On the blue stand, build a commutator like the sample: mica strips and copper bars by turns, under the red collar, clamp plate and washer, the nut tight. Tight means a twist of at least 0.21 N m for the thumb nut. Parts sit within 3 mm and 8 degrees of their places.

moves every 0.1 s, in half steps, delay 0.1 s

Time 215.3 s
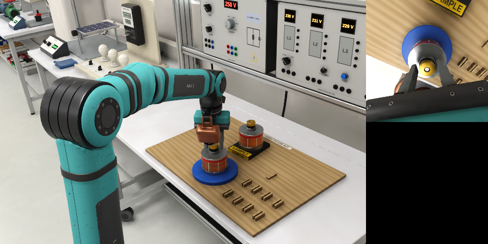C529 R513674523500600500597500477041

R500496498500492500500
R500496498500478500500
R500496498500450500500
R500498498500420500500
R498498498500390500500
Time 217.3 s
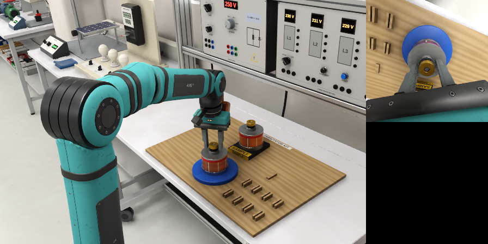C529 R513674523500600499404501528040

R500496498502364502500
R500498498502382500500
R500496498500406500500
R499498497500438500500
R499498497500466500500
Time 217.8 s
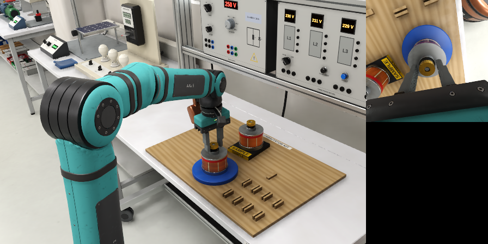C529 R513674523500600500416500446040

hold
hold
hold
R498496499500500500460
hold
hold
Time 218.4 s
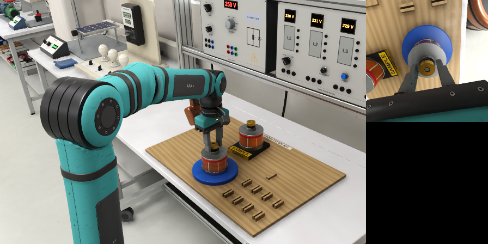C529 R513674523500600500422500438039

hold
R500498497500502500500
R500498497500512500500
R500498497500528500500
R500498497500558500500
R500498497500584500500
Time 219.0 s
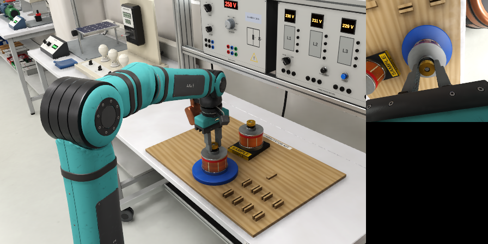C529 R513674523500600500419500442031

R499498497500606500500
R499498497500614500500
R499498498500608500500
R498498498500592500500
R500498498500574500500
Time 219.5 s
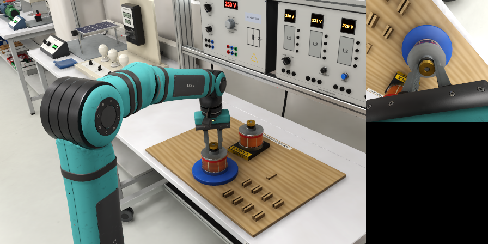C529 R513674523500600500400500508031

R500498498500560500500
R499498498500552500500
R499498498500548500500
R499498498500548500500
R499498498500548500500
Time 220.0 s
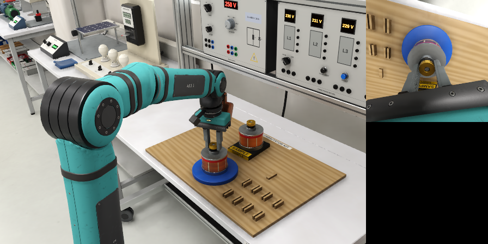C529 R513674523500600500414500551031

R499498498500548500500
R499498498500548500500
R500498497500548500500
R500498497500548500500
R500498497500548500500
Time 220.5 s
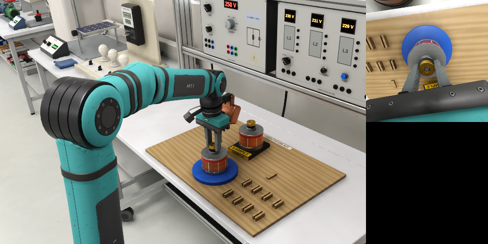C529 R513674523500600500437500578031

R500498497500548500500
R499498497500548500500
R499498497500548500500
R499498497500548500500
R499498497500548500500
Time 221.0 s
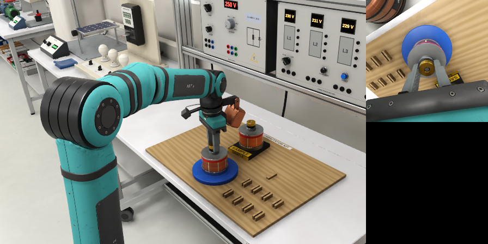C529 R513674523500600500467500594031

R499498498500548500500
R498498498500548500500
R498498498500548500500
R498498498500548500500
R500498498500548500500
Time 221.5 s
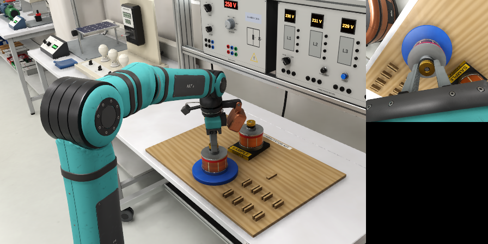C529 R513674523500600500501500600031

R500498498500546500500
R500498498500538500500
R500498498500528500500
R499498498500522500500
R499498498500518500500
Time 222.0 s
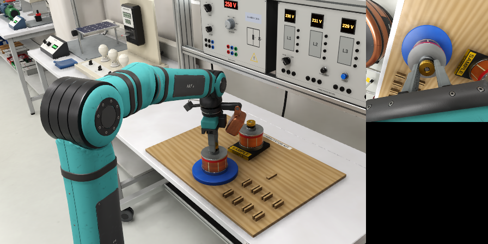C529 R513674523500600500530500595031

R499498498500518500500
R499498498500518500500
R499498498500518500500
R499498498500518500500
R499498498500518500500
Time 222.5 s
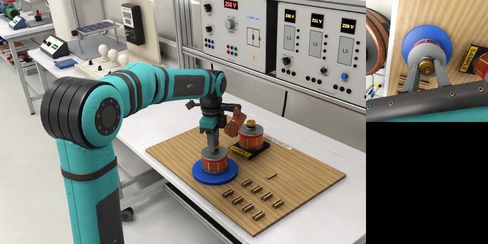C529 R513674523500600500541500591031

R499498498500518500500
R499498498500518500500
R499498498500498500500
hold
hold
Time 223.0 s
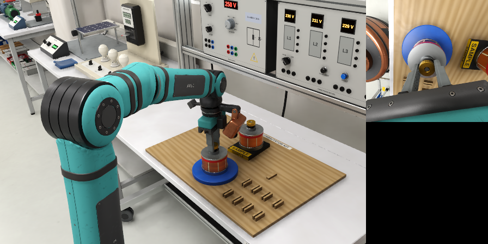C529 R513674523500600500550500586031

hold
hold
R499498498500504500500
R499498498500510500500
R499498498500516500500
R499498498500518500500
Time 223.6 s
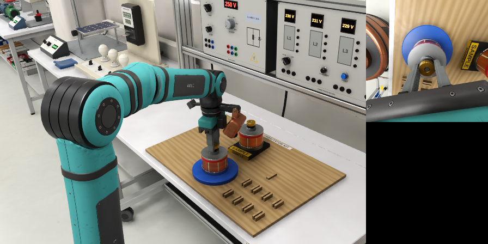C529 R513674523500600500549501587031

R499496498500514500500
hold
hold
hold
R501496497502506499500
R501496497502510499500
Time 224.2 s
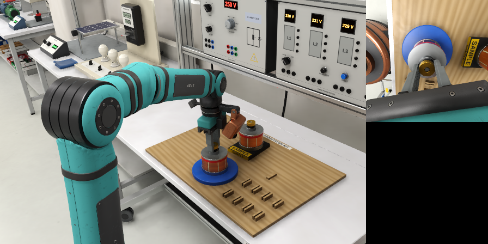C529 R513674523500600499555501584031

R501496497502512499500
R499498498500512500500
R499498498500510500500
hold
hold
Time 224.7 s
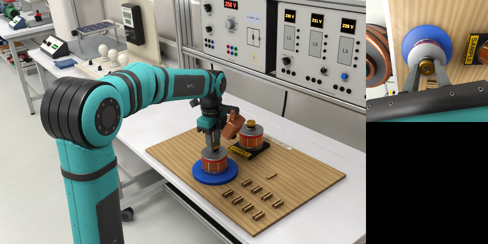C529 R513674523500600500560500580031

hold
R499498498500504500500
R499498498500510500500
R499498498500520500500
R500498497500528500500
R500498497500536500500
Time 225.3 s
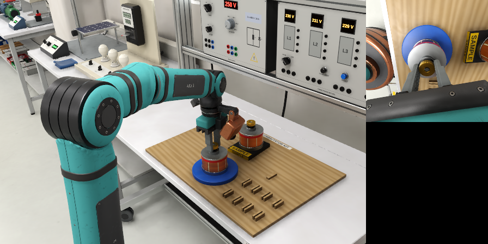C529 R513674523500600500566500575031

R500498497500536500500
R499496499500532500500
R499496499500524500500
R498496499500516500500
hold
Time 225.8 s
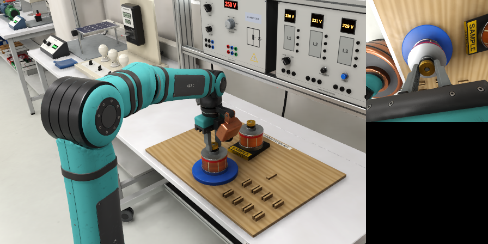C529 R513674523500600499580500560032

hold
hold
R500496497500502500519
hold
hold
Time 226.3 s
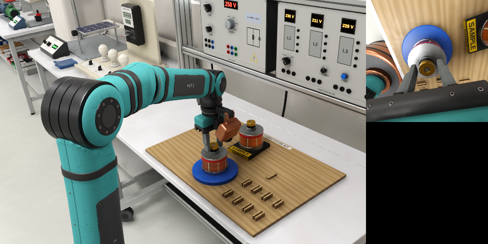C529 R513674523500600499582501558051

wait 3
R500496497
R500484497
R500468497
R500440497
R498416496
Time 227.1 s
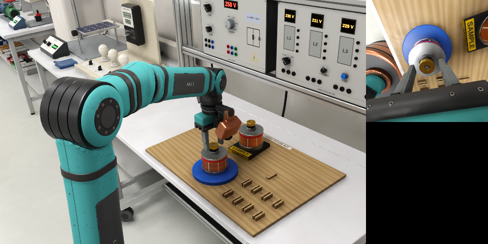C529 R513671523500600499582501558050

R492402484
R483402469
R475422456
R473446452
R479472461
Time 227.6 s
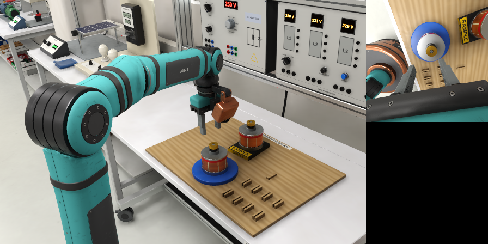C529 R510653518500600500582500557050

R487488474
hold
hold
hold
hold
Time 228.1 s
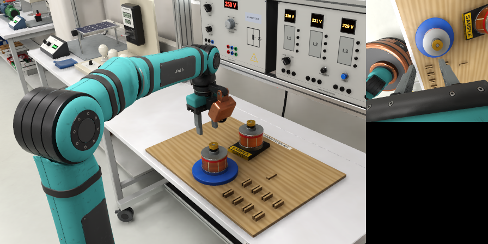C529 R508651514500600499582501558050

hold
hold
hold
hold
hold
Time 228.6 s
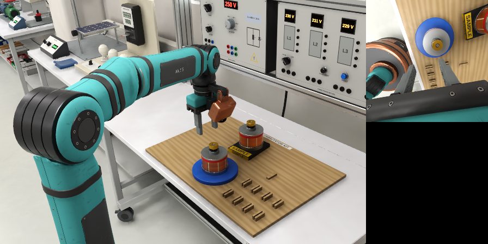C529 R508651514500600499582501558050

done
